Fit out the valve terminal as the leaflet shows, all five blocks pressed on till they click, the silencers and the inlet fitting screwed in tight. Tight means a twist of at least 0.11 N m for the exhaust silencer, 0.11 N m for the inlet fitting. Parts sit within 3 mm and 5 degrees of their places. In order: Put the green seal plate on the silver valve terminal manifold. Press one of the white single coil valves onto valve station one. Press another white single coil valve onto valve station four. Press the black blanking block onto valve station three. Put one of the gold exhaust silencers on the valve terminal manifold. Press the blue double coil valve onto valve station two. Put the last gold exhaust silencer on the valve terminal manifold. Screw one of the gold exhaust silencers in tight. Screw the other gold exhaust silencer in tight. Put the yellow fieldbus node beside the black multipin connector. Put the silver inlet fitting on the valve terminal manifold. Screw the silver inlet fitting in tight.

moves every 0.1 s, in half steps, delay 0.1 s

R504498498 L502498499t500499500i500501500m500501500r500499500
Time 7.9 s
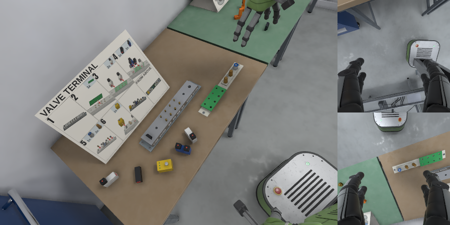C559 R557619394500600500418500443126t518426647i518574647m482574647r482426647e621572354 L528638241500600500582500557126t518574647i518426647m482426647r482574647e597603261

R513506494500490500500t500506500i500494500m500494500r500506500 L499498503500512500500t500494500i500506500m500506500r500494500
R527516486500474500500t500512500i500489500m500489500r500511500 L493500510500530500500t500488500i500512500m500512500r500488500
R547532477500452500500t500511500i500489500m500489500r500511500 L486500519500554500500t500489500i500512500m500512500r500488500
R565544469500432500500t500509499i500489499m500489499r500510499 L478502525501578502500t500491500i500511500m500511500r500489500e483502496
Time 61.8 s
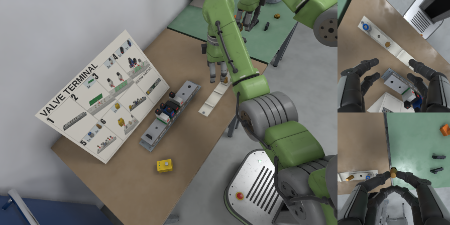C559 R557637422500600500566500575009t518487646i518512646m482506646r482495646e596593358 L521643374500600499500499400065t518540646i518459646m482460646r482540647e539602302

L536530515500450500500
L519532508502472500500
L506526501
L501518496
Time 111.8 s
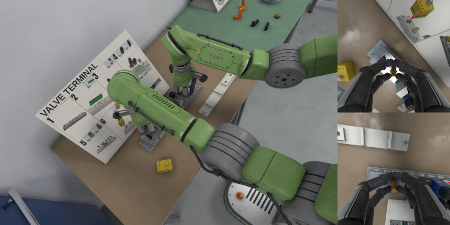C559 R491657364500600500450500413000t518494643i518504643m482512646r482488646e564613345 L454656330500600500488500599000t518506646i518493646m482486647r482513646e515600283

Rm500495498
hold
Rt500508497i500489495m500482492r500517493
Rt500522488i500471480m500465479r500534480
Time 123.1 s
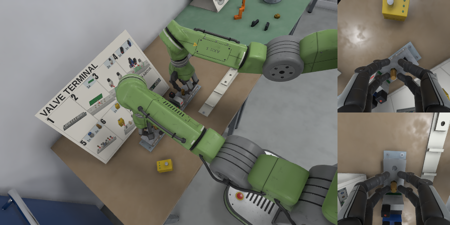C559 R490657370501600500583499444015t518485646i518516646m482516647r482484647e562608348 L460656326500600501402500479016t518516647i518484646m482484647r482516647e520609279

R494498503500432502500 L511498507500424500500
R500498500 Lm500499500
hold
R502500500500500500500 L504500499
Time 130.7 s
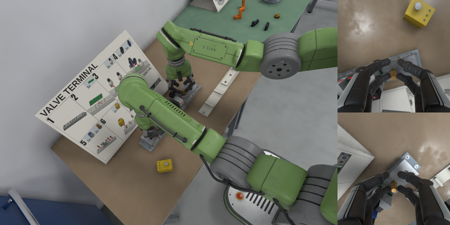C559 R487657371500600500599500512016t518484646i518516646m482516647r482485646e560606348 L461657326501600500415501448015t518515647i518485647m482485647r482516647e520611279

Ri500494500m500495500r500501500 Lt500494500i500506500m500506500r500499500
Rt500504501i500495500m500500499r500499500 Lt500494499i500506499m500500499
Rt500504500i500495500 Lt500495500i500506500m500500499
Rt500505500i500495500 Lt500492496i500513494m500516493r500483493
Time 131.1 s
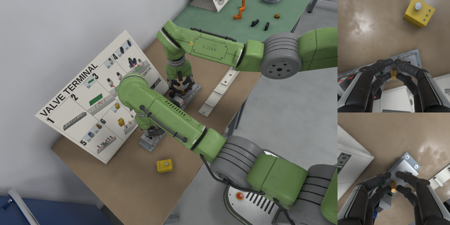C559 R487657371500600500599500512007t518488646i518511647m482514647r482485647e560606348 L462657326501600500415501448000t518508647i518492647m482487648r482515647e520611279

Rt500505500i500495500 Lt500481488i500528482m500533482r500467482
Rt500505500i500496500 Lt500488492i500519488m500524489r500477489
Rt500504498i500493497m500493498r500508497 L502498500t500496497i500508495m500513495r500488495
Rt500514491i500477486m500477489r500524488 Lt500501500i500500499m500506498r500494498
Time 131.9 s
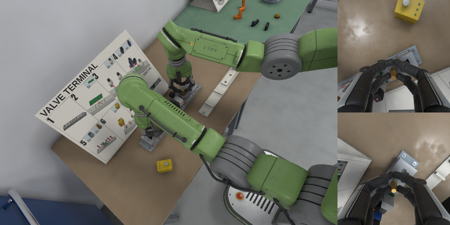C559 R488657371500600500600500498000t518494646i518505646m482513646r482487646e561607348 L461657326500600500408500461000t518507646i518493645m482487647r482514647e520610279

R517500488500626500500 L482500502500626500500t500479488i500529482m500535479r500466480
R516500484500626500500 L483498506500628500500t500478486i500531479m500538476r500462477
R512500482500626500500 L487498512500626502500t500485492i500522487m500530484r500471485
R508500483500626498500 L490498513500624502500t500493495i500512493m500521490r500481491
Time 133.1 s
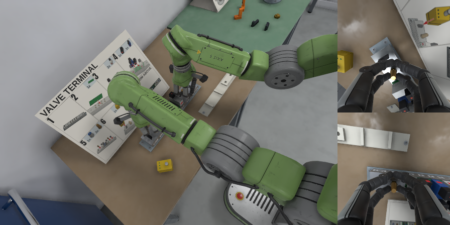C559 R492657364500600500450500413000t518492646i518506646m482513646r482486646e564614345 L455657329501600500467500595000t518506644i518496643m482487647r482512646e516602282

Rt500502499 Lt500486492i500520487m500532482r500471483
Lt500493496i500511494m500523489r500479490
Lt500500499i500502499m500513495r500489496
Lt500505502i500496502m500507498r500495499
Lt500504501i500496502r500495498
Lm500508497
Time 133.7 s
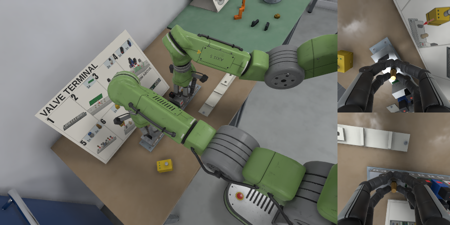C559 R492657364500600500450500413000t518493646i518506646m482513646r482486646e564614345 L455657329501600500467500594000t518508644i518494644m482487647r482512647e516602282

Lt500487493i500518490m500528486r500475487
Lt500474484i500535474m500543471r500459472
Lt500471480i500538467m500549461r500454463
Lt500479487i500530478m500542471r500460473
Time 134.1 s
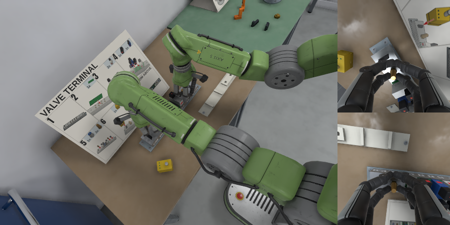C559 R492657364500600500450500413000t518493646i518506646m482513646r482486646e564614345 L455657329501600500467500594000t518506642i518496643m482487647r482512646e516602282

Lt500486492i500522486m500535480r500468481
L502498500t500492496i500513493m500526487r500476488
Lt500499499i500504498m500517493r500485494
Lt500506502i500494503m500507498r500495499
Lr500495498
Li500495502m500508497
Lt500491496i500512493m500522489r500480490
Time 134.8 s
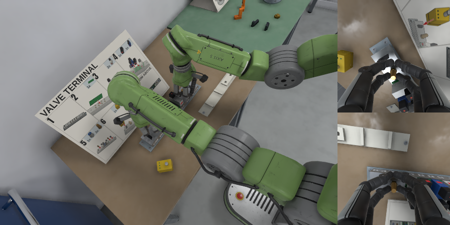C559 R492657364500600500450500413000t518493646i518506646m482513646r482486646e564614345 L455656329500600500467500594002t518510644i518492645m482486648r482513647e516602282

Lt500477487i500531479m500539475r500463477
Lt500469480i500540467m500549462r500453464
Lt500477485i500531476m500544468r500458470
Lt500484490i500524484m500537477r500465478
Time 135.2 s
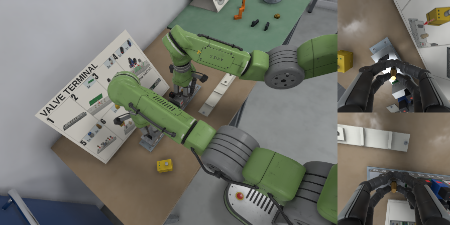C559 R492657364500600500450500413000t518493646i518506646m482513646r482486646e564614345 L455657329501600500467500594000t518505642i518496642m482488647r482511646e516602282

Lt500491494i500516491m500529485r500474486
Lt500494496i500512494m500526487r500476488
R502500500500498498500t500498500i500501499m500499499r500502499 L502498500500498500500t500501499i500502498m500517492r500485493
R502500502500480498500t500494500i500507500m500501500r500499500 L503500496500478500500t500511502i500488503m500504497r500497498
R505500509500438500500t500492500i500509500m500502500r500498500 L507500491500434500500t500515503i500481505m500498499r500504500
R506500513500402500500i500508501m500503501 L512500486498396500500t500512503i500484505m500498499
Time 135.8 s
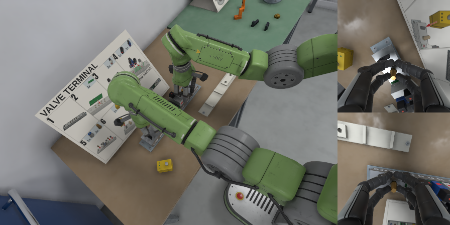C559 R491657364500600500459500409004t518489646i518509646m482513646r482485647e564614345 L455657328501600500457500590006t518513643i518491643m482486647r482513646e516602282

R504498518500384500500 L516498486498378500500t500504502i500492503m500498500r500504501
R500496518500382500500 L519498489500374500500t500499501i500500501r500502500
R498498516500382502500 L519498493500374500500t500497501i500502500m500500501r500501500
R494498515500382502500 L522500497500376500500i500503499r500499500
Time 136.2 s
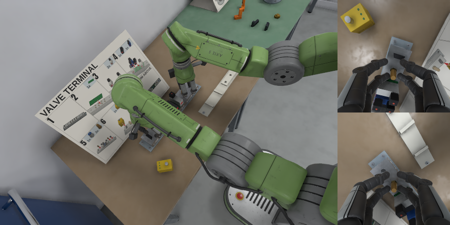C559 R492657368501600500537499407015t518484646i518515646m482516647r482484647e564612346 L458657326500600501404500527024t518520646i518480647m482484646r482516647e518607280

R492498513502382502500 L520500501498376500500t500498500m500501500
R487498510502382502500 L519500504498394498500i500502500
R487500506500382500500 L511498505500440500500t500499500
R486498504500400500500 L504498501500480500500t500499500
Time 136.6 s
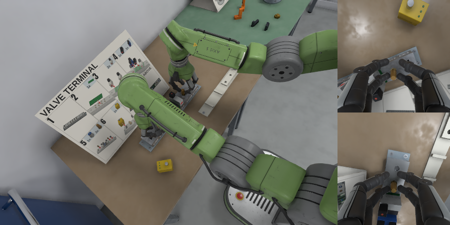C559 R489657370500600500594500465015t518484646i518515646m482516647r482484647e562609348 L461657326500600500413500451020t518518646i518482647m482485647r482515647e520611279

R494496503500442502500 Lt500499500i500501500
R500496500500480502500 Lm500499500
L504500499500500500500t500499500i500501500
Li500501500
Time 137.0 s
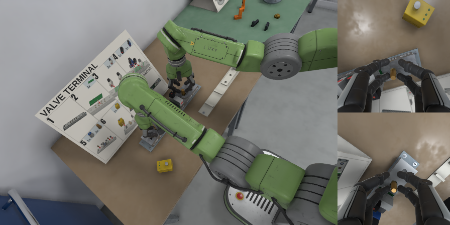C559 R488657371500600500600500501015t518484646i518515646m482516647r482484647e561606348 L461657326500600500415500448017t518517646i518483647m482485647r482515647e520611279

hold
Rt500503501i500496500m500495500r500504500 Lt500497500i500505499r500496500
Rt500504501i500495500m500494500r500505500 Lt500496500i500506499r500495500
Rt500504500r500505500 Lt500496500i500505500r500495500
Rt500506500i500495500m500499499r500500499 Lt500496500i500505500r500500499
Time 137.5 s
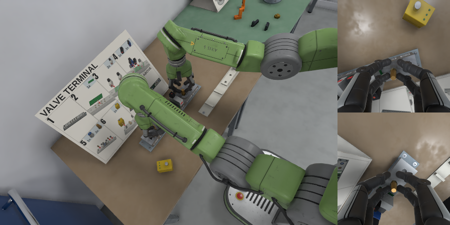C559 R488657371500600500600500501008t518487647i518512647m482514648r482486647e561606348 L461657326500600500415500448009t518513646i518488646m482485646r482513647e520611279

Rt500506500i500495500r500500499 Lt500496500i500504500r500500499
R502500500t500505500i500495500 Lt500496500i500505500
Rt500502499i500497499m500495498r500504499 Lt500496500i500505500
Rt500511494i500484492m500480492r500518493 Lt500496500
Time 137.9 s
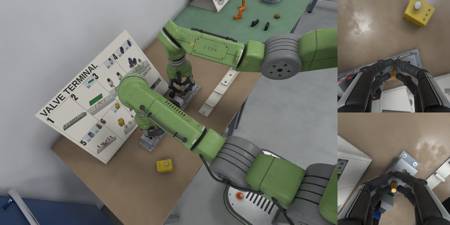C559 R488657371500600500600500501000t518493647i518507647m482514647r482485647e561606348 L461657326500600500415500448000t518508646i518493647m482485646r482514647e520611279

Rt500522486i500469478m500464479r500534480 L502498500t500499500i500503499m500502500r500497499
Rt500520488i500471481m500466481r500532482 Lt500493496i500512494m500512496r500488495
R506498499500516500500t500512493i500481489m500476488r500522489 L500498500500518500500t500498498i500505497m500505498r500494498
R512498498500558500500t500505497i500491495m500486494r500513495 L494498497500564500500t500497499i500505498m500505499r500494499
R516498496500594500500t500498500i500501500m500495498r500504499e504510499 L487498496500604500500e492474501
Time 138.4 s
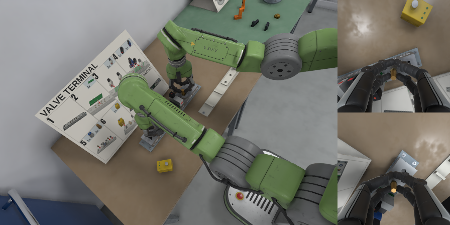C559 R488657370500600500600500493000t518494645i518505645m482512646r482487646e561606348 L461657326501600500410501456000t518507646i518495646m482487646r482513646e520611279

R517498494500610500500e510520497 L484498498500624502500r500494498
R517498490500612500500i500501500e507520495 L484498502500626502500m500505498
R515500488500612500500t500503498i500496497m500489496r500509496e505518495 L485500506500626500500
R512500486500614500500t500516491i500477486m500471485r500528485 L485498510500626500500
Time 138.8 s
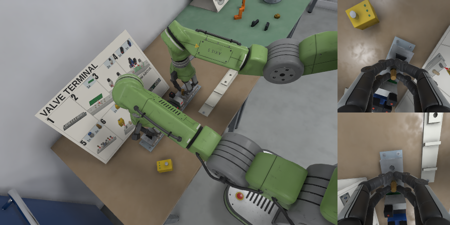C559 R491657369500600500567500426000t518492645i518507645m482513647r482486647e563610347 L457657326500600500408501539000t518507646i518494647m482486647r482513647e518607280

R510500485500614500500t500527481i500463471m500457469r500543470 L490498513502626502500
R506500483498612500500t500525483i500466474m500459471r500541472 L494498513502608502500
R504498483498612498500t500518488i500474482m500467479r500534480 L499498506500562502500t500498498
R502498486498596498500t500511493i500483490m500475487r500525487 L500498502500522502500
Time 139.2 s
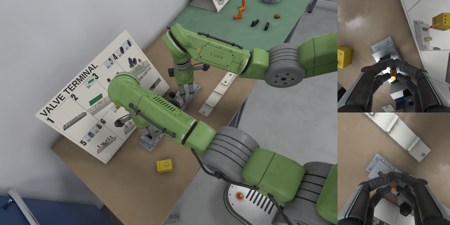C559 R492657366500600500494500400000t518495644i518504643m482511646r482487646e564613346 L455657329501600500464500593000t518507646i518494647m482486646r482513646e516602282

R503498492500556500500t500504497i500492496m500484493r500516493 Lt500498499
Rt500497501i500503501m500494498r500506498 Li500504498
Rt500496501i500505502m500495499r500504499
Rm500495498
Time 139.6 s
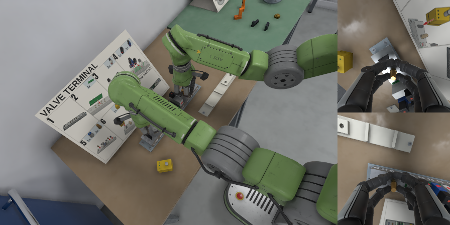C559 R491657364500600500460500408000t518492644i518506644m482512647r482486646e564614345 L455657329500600500467500594000t518508646i518495646m482486646r482513646e516602282

Rt500504498i500496498m500488495r500511495
Rt500518491i500476486m500470483r500530484
Rt500529481i500462470m500456467r500544468
Ri500465472
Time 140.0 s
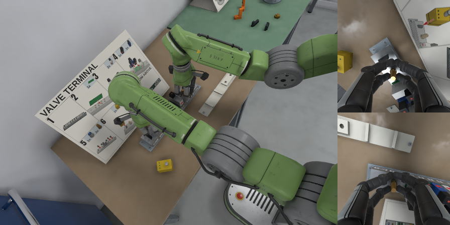C559 R491657364500600500460500408000t518494643i518504643m482512646r482487646e564614345 L455657329500600500467500594000t518508646i518495646m482486646r482513646e516602282

Rt500519488i500472480m500463476r500536477
Rt500512493i500481488m500471484r500528485
Rt500505496i500490494m500480490r500519491
Rt500498500i500499500m500489496r500510496
Rt500495502i500506503m500495499r500504499
Rt500495502
Rt500497501i500504502m500494498
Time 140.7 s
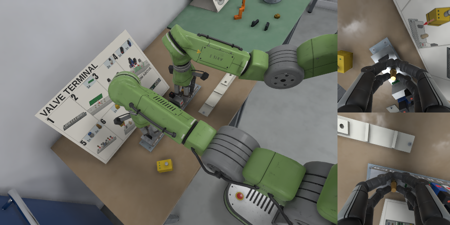C559 R491657364500600500460500408000t518491643i518506644m482512647r482486646e564614345 L455657329500600500467500594000t518508646i518495646m482486646r482513646e516602282

Rt500507497i500490495m500484493r500515494
Rt500521489i500471482m500466480r500533481
Rt500531480i500460467m500454464r500546466
Rt500525483i500467473m500457468r500543469
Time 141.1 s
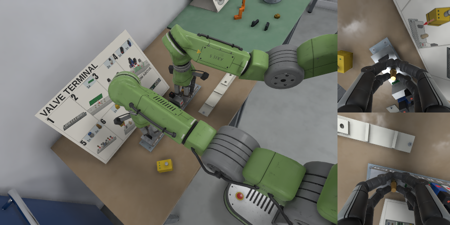C559 R492657364500600500460500408000t518493643i518504643m482512646r482487646e564614345 L455657329500600500467500594000t518508646i518495646m482486646r482513646e516602282

Rt500518489i500474482m500464477r500535478
Rt500511493i500482489m500472484r500527485
Rt500504498i500491496m500481491r500519492
Rt500497501i500501501m500490497r500509497
Rt500494502i500506503m500495499r500504499
Rm500495498
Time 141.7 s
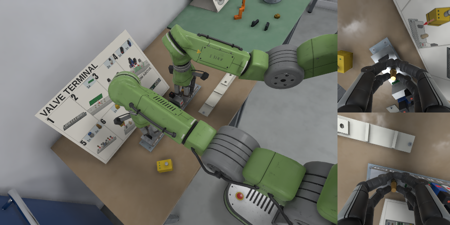C559 R492657364500600500460500408000t518493643i518505643m482512647r482487646e564614345 L455657329500600500467500594000t518508646i518495646m482486646r482513646e516602282

Rt500500501i500501500m500492496r500507497 Li500503498
R504502499i500499500m500493497r500506498 Lt500499499i500502499m500505499r500495499
R504504499500498500500t500498501i500504501m500498499r500502499 L504502499500498500500t500504499i500495499m500501499r500499499
R504504499500496500500t500491502i500510502m500504500r500497500 L504502497500496500500t500510500i500489500m500498500r500504500
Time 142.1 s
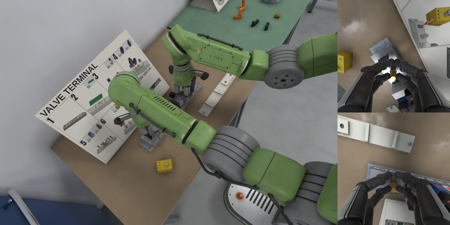C559 R492657364500600500460500408002t518490644i518508645m482513646r482486646e564614345 L455657329500600500467500594000t518508646i518494646m482486647r482513646e516602282

Rt500490502i500512502m500505500r500496500 Lt500511501i500487501m500496500r500505500
R504492499i500508501m500506500r500496500 L502490500r500505500
R504470497500498498500t500498500m500507501 L502466500500498500500t500503500r500503500
R502454498500480500500r500499500 L502452500500478500500r500501500
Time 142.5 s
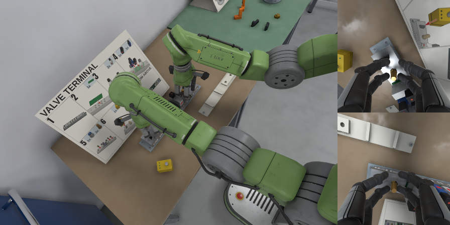C559 R492657364500600500462500408022t518481646i518519647m482514646r482483646e564614345 L455657328500600500465500594019t518518647i518483647m482483647r482517646e516602282

R502450500500448500500i500499500m500502501 L504452497500446500500
R502462502500418500500i500499500m500499500 L506464497500418500500t500499500i500501500
R503480504500402500500t500501500 L506480497500400500500
R501492506500394500500i500499500 L504494497498394498500
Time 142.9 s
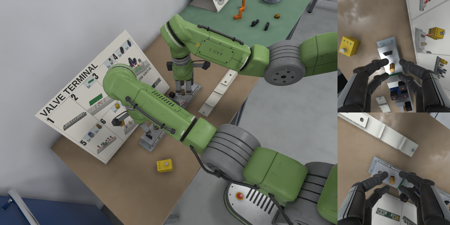C559 R492648364500600500493500400022t518481646i518519647m482519647r482482646e563610345 L455648328500600500437500577022t518519646i518481647m482482647r482518646e516600282

R503498504500392500500 L504498497498392498500
R503498504500392500500 L504498499500392500500
R504500501502394500500 L506500497500392500500
R502498502502394502500 L506498497500392500500
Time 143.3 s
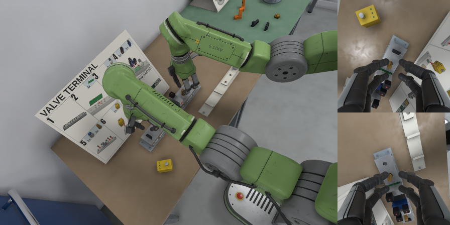C559 R492648365500600500563500422020t518482646i518518647m482518647r482482646e563606346 L455647328500600500401500512020t518518646i518482647m482482647r482518646e515603282

R502496502500392502500 L505498495500390500500
R503498504500392500500 L506498497500392500500
R503498504500394500500 L506500497500392500500
R503500504500394500500e500492502 L504498497500392500500e498506502
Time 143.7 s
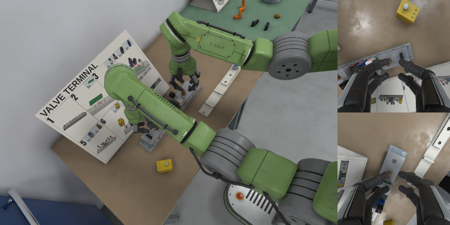C559 R492648366500600500599500487020t518482646i518518647m482518647r482482646e564603346 L456647327500600500420500440020t518518646i518482647m482482647r482518646e515607282

R503498504500394500500 L504498497500392500500
R502498502500392500500 L506498497500392500500
R504498501500392500500 L506498497500392500500
R503498504500394502500e504474501 L505498495500392500500
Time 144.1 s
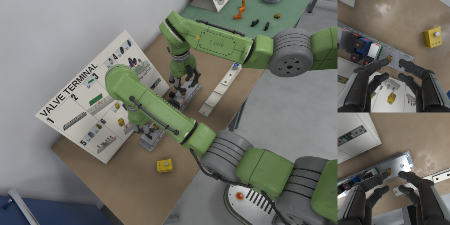C559 R492648367500600500586500551020t518482646i518518647m482518647r482482646e564601346 L456648327500600500475500403020t518518646i518482647m482482647r482518646e515609282

R503498504500394502500 L505498495500392500500
R503500504500394500500 L506500497500392500500
R502502502500394500500 L506502497500392500500
R503510504500406500500 L504508497500404500500
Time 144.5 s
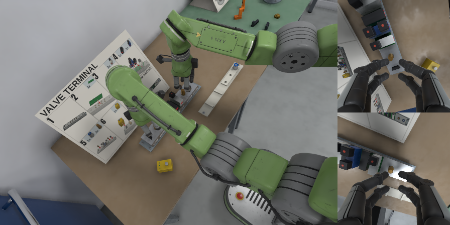C559 R492648367500600500519500598020t518482646i518518647m482518647r482482646e565596346 L457648326500600500557500418020t518518646i518482647m482482647r482518646e515612282

R502522502500428500500 L504520497500426500500
R504530501500446500500e502486502 L504528499500444500500
R502534500500468500500e502480502 L504534499500466500500
R502536500 L504536497500486500500
